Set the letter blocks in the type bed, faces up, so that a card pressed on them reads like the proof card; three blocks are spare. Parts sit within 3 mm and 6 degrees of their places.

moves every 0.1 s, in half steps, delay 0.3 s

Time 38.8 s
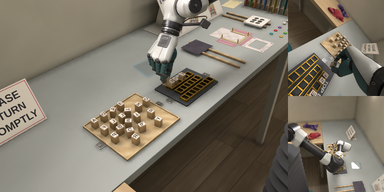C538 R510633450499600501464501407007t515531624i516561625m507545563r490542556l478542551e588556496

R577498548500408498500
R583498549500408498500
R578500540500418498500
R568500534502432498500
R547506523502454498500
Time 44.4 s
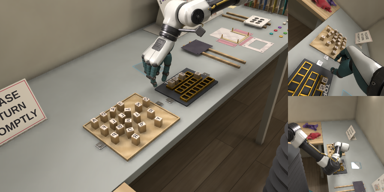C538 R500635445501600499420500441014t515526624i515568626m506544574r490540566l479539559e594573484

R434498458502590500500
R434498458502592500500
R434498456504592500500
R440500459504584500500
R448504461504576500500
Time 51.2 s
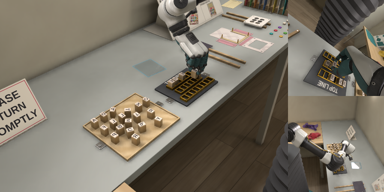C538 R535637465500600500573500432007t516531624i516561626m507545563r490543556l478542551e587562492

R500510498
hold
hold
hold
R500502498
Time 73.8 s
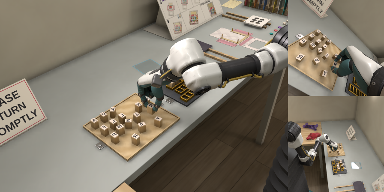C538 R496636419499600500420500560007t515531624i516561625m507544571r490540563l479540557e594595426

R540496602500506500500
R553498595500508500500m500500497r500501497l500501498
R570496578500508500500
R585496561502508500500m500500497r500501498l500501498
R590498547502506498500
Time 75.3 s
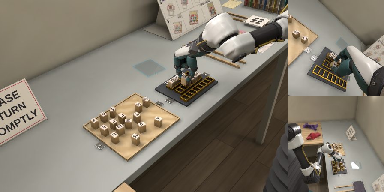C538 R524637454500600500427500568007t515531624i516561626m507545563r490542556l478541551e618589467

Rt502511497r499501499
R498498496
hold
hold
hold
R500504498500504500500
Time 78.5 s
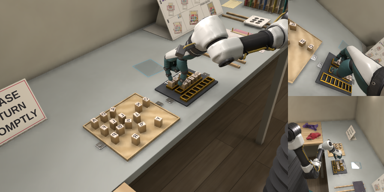C538 R511635445500600500430500571014t515527624i515567625m506545571r490540562l479539556e606594450

R412504433500502502500r500501502l501500502
R440506455
R469504476m500499501
R490502491
R500498498
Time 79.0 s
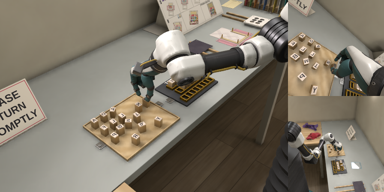C538 R487637428500600500431500573014t515527624i515567625m506544573r490540566l479539559e584591428

hold
hold
hold
hold
R504498502
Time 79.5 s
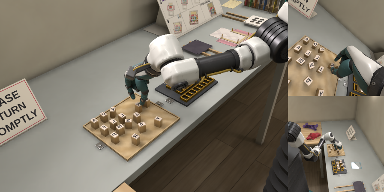C538 R486638427500600499431500573014t515527624i515567625m506543574r490540566l479539559e582591426

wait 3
R502506498
R504516498
R504520498
R502518498
R500512498
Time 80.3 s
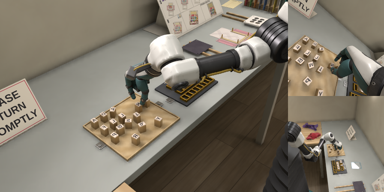C538 R486639427500600499431500573014t515527624i515567625m506543574r490540566l479539559e583591427

R502506498t500505500i501495500
R502502500t500509500
Rt500504500i501494500
Rt500499500i500498500
R502496498t500502499i500494498
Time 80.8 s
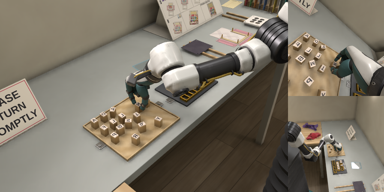C538 R486643427500600499431500573010t515529624i515565626m506543574r490540566l479539559e583591426

R502484498t501508498i501491497m500500497r500500497l500500498
R502470498t501512497i501490497
R504452502m500500497r500500497l501500497
R508446506t501512497i501490497m500500497r500500497
R519456523t501511497m500500497l501501498
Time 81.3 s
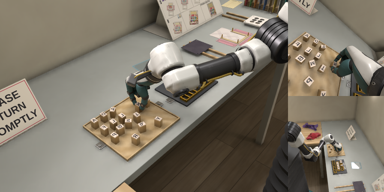C538 R486642427500600499431500573007t515530624i516561625m507543572r490540564l479539558e583591427

R536472544502498498500i502489497m500500497r500500497l500500498
R559486565502496498500
R580492578500494500500m500500497r500501497l500500498
R602498574500494500500
R613498562500494500500m500500497r500501498l500501498
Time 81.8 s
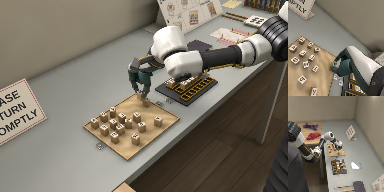C538 R491633433500600500431500572006t515531624i516562625m507544568r490540560l479540555e588593436

R608498544
R592500531500496500500m500501498r500501498l500501498
R559510515
R530518506
R508520498m500501499r499502499l500501499
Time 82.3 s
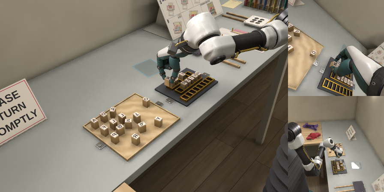C538 R515632449499600500428499569006t515531624i516562625m507544564r490541557l478540552e611592459

R500518498500500498500
hold
R500502498
hold
hold
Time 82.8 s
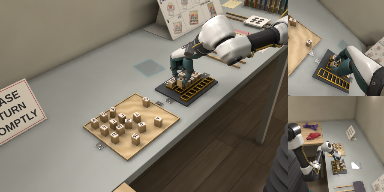C538 R521637450500600500427500568007t515531624i516562625m507545563r490543556l478542550e616591461

hold
R498498498
R496498496
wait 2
R500498498
hold
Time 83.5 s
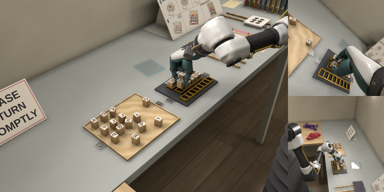C538 R521637450500600500427500568007t515531624i516562625m507545563r490543555l478542550e615592460

hold
R500504498
R500508500500502500500
R500512498
R500512498
R500512498
R500510498
R500506498
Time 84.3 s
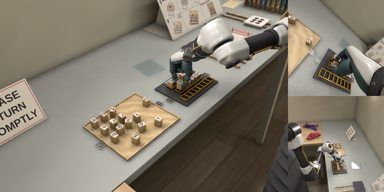C538 R521639450500600500428500569007t515531624i516562625m507545563r490543555l478542550e616592459

hold
hold
hold
R500502498
R500504498t501508498i501492498
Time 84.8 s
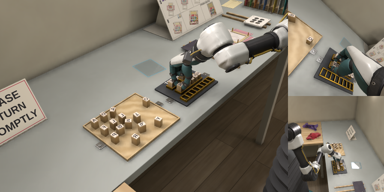C538 R521642450500600500428500569007t515531624i516562625m507545563r490543555l478542550e616592459

R500506498t500503499i500497499
Rt500499500i500501500
R500502498t500497500i500503500
R500500498t500497500i500503500
R500490498
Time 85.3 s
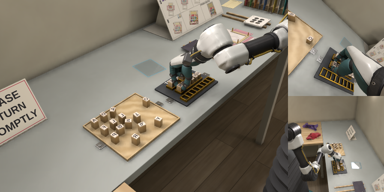C538 R521643450500600500428500569008t515531624i516562626m507545563r490543555l478542550e616592458

R500482498i500503500
R498470498m500499502r500499501l500499501
R496466494500496500500t500499500i500502500m500499505r500499502l501497503
R485468477500484500500m500499506r500498506l500499504
R474476457500468500500i499501500m499500506r500499504l501498504
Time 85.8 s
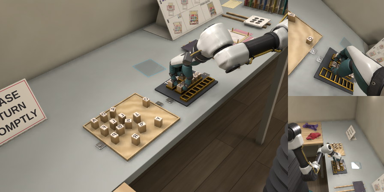C538 R521641450500600500428500569013t515528624i516566625m507545563r490543556l478542550e616592459

R454486427500448500500t500499500m499501504r500499507l501499505
R439494407500430500500m500500502
R428496396500420500500m500500502r500499504l500501503
R426496392500418502500m500500502l500500502
R426498392500416502500m500500502
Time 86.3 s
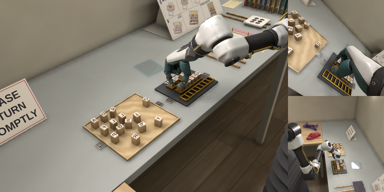C538 R514636440500600500412500548015t515527624i515568625m506545570r490541563l478539557e611594453

R428500392500416502500m500500502l501500501
R435502400498424500500
R445504413498434500500
R463506440498454502500m500500501
R480506467498474502500
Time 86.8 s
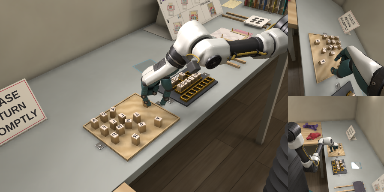C538 R496636414500600501402500480015t515526624i515568625m506544573r490540566l479539560e595594440

R495504488
R500498496500498500500
hold
R502496500
hold
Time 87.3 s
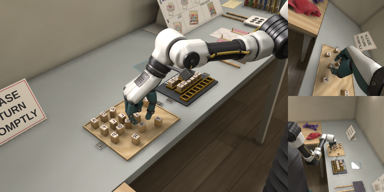C538 R489638404500600500412500453015t515526624i515568625m506544574r490540566l479539560e587593435

hold
hold
R504498500
hold
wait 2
R502506500
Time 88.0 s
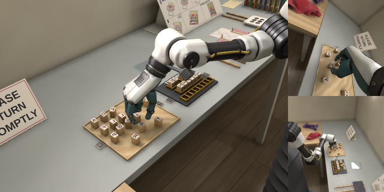C538 R489638404500600500412500453015t515526624i515568625m506544574r490540566l479539560e588593435

R502516500
R502522498
R502520498
R500512498
R500508500t500504500i500495500
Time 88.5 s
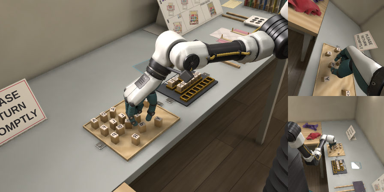C538 R490641404500600500412500453015t515526624i515568625m506544574r490540566l479539560e588593435

R502502498
R502500498t500504500i500494500
Rt500504500i501494500
Rt500499500i500499500
R502484500t501504499i501495498l500500499
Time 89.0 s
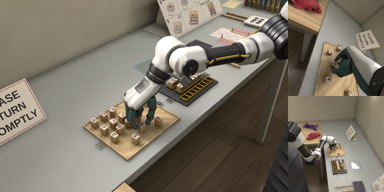C538 R489643404500600500412500453009t515530624i515563626m506544574r490540566l479539560e588593434

R502470500t501508498i501491497m500500497r500501498l500500498
R502452502t501512497i502489497r500500497l501500497
R504446508500502500500m500500497r500500497
R508456531500512500500t501512497m500500497r500500497l501501497
R515472557500522500500i501489497m500500497r500500497
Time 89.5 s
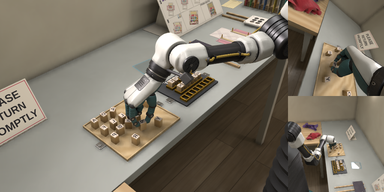C538 R489639404500600500412500453007t515530624i516561625m506544572r490540564l479539558e588593435

R525488592500534500500m500500497r500500497l500500498
R532494614500542500500m500500497r500501497l500500498
R541498622500548500500
R548496619500550500500i502489496m500500497r500501497l500501498
R556496609500550500500
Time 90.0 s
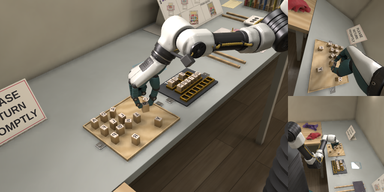C538 R493633421500600500404500473007t515531624i515561626m507544568r490540560l479540554e593592450

R565496598500550500500m500500497r500501498l500501498
R577498586500550500500
R588498577502550498500
R600500568502550498500m500501499r500502499l500501500
R609498558500550500500
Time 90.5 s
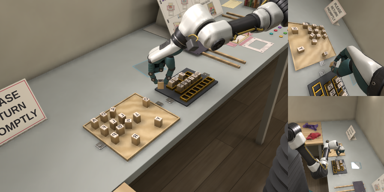C538 R508632447499600499401499515007t515531624i516561625m507545564r490542556l478541551e607583476

R618500548500550500500
R622498541500550498500
R612500532500544498500
R593502523500536498500
R557512513500522498500
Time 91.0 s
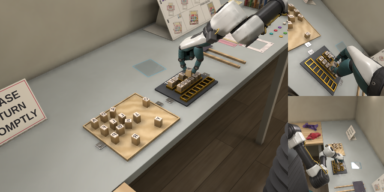C538 R535632462499600500416499554008t515531624i516561625m507545563r490543556l478542551e624569491

R528520504500512498500
R508522498
R502518496
R498510498
hold
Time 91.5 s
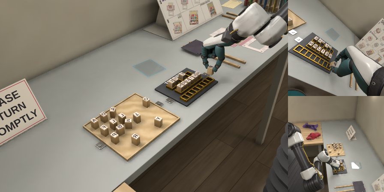C538 R549636466500600499427500568008t515531624i516561625m507545563r490543556l478542551e634568490

hold
R500496496
hold
R500500498
R498508498
R498510498502502500500
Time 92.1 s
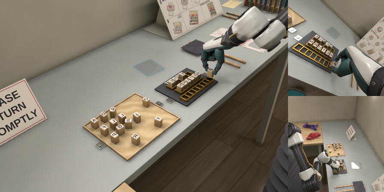C538 R549637466500600499427500568008t515531624i516561625m507545563r490543556l478542551e635569488

hold
hold
R500498498500500500500
hold
hold
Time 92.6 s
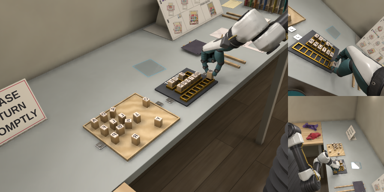C538 R549639466500600500428500569008t515531624i516561625m507545563r490543556l478542551e636571486

hold
hold
R496496496
hold
Rt502512497i501490497
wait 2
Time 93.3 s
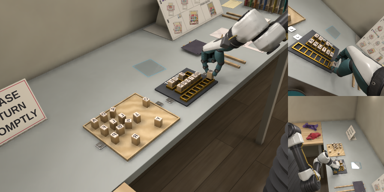C538 R548639466500600500428500569008t515531624i516561625m507545563r490543556l478542551e635571486

R498502498
R500508498
R500510498
R500510498
hold
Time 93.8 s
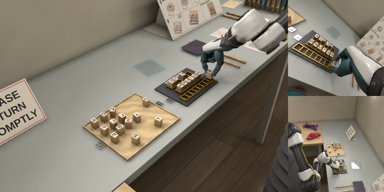C538 R548639466500600500428500569007t516531624i515561626m507545563r490543556l478542551e636572486

R498504498
hold
hold
hold
R498502496
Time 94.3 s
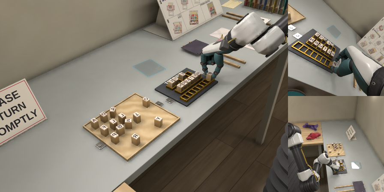C538 R548641466500600500428500569007t516531624i515561626m507545563r490543556l478542551e636573485

R498506496t500509498i501492498
R500506498t500503499i500497499
R500502498t500499500i500501500
Rt501497500i500503500
Rt501497500i500503500
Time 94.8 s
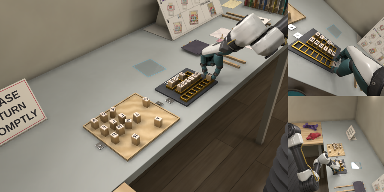C538 R548642466500600500428500569008t515531624i515561626m507545563r490543556l478542551e636573483

R498490498t500497500
R498480496t500499500i500502500m500499503r500498502l500499502
R498470496t499500500m500499504r500499504l500499503
R496466492t499499500i500502500m500499507r500498507l501498505
R483470479500498500500m500500504l500499503
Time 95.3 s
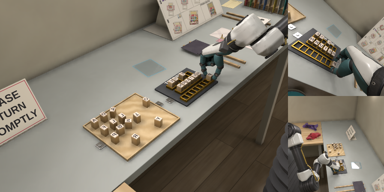C538 R548641466500600500428500569013t516527624i515565626m507545563r490543556l478542552e636573484

R466478460r500500504l500500503
R444488433500498500500m499500502r500500502l500500502
R427494412500496500500r500500502
R415496397500494500500m500500502r500499502l501499502
R412498395m500500502l501499502
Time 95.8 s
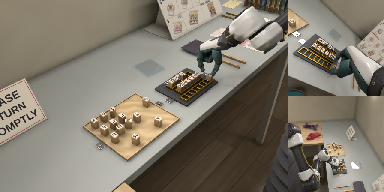C538 R542636459499600500427500568015t515526624i515567626m507544569r490541564l478540557e633579478

R412498395500496500500m500500502
R412498395500494500500m500500502
R413496397500494500500m500500502
R411496397500494500500
R413496397
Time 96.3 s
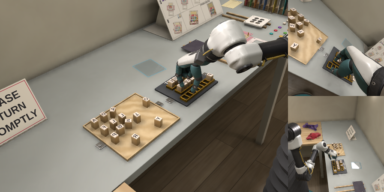C538 R521636434500600500424500565015t515526624i515567626m506544573r490540566l479539559e617597442

R413498397500494502500
R413498397500494502500
R415498399
R423502406500496500500
R436506420500496502500
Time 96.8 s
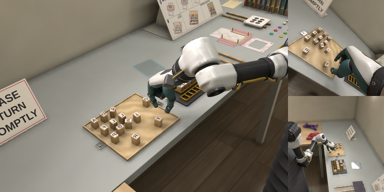C538 R499636409500600500421500561015t515526624i515567626m506544574r490540566l479539559e596595416

R457506448
R478504471
R495502490
hold
R502496500500498500500
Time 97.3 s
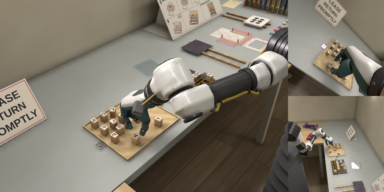C538 R485637392500600500420500560015t515526624i515567626m506544574r490540566l479539559e582586404

hold
hold
hold
hold
hold
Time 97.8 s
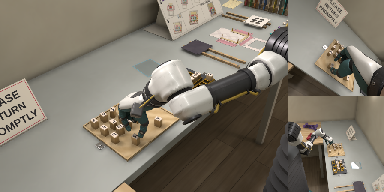C538 R485638392500600500419500559015t515526624i515567626m506544574r490540566l479539559e581586404

R506496500
hold
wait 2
R502506500
R502516500
R502522500
